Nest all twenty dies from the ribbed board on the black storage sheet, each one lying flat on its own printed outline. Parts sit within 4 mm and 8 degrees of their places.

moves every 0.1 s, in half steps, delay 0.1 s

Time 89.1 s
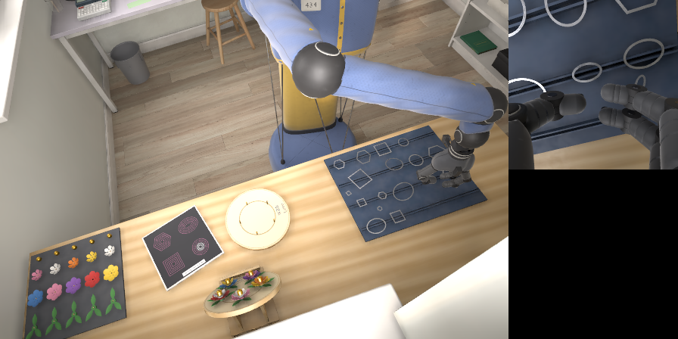C558 R626756385501600501600499493015t500480658i515518660m485518660e523632397

R574510520498508499500
R559512515498506499500
R535516509
R515516505
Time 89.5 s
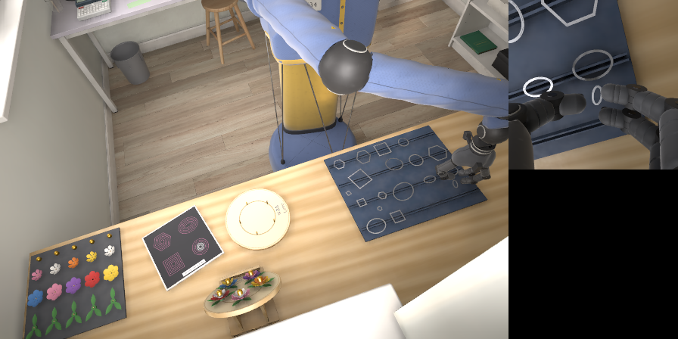C558 R639759388501600500599499488015t500480658i515518660m485518660e536637402

R504510502
hold
hold
hold
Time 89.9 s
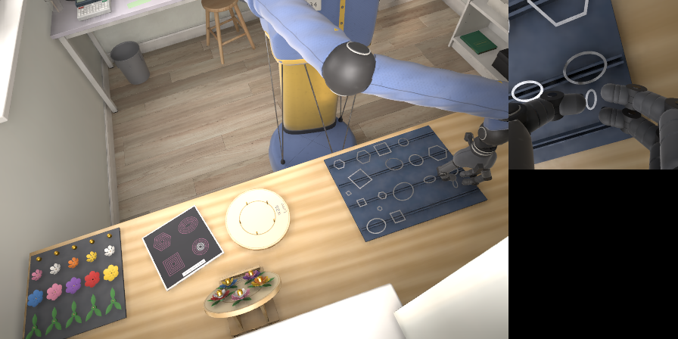C558 R639760388501600500599499488015t500480658i515518660m485518660e536638402

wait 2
R497498501
hold
R497498501
hold
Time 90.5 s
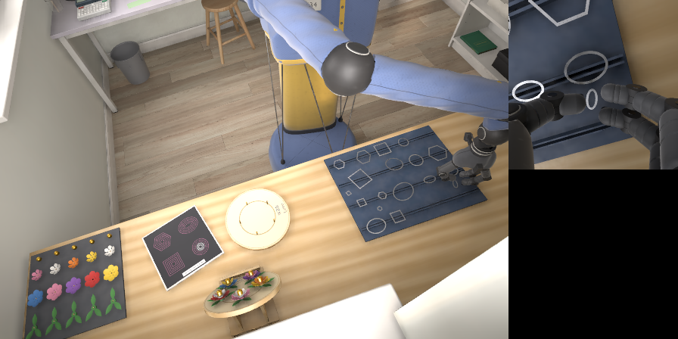C558 R639760388501600500599499488015t500480658i515518660m485518660e536638402

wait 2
R499506502
R499512502
R499514502
R499512502
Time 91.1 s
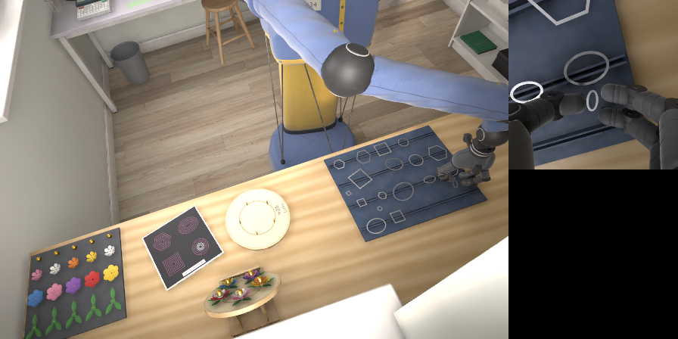C558 R639762388501600500599499488015t500480658i515518660m485518660e536640402

R498510504e504506502
R498506504
hold
R499500502
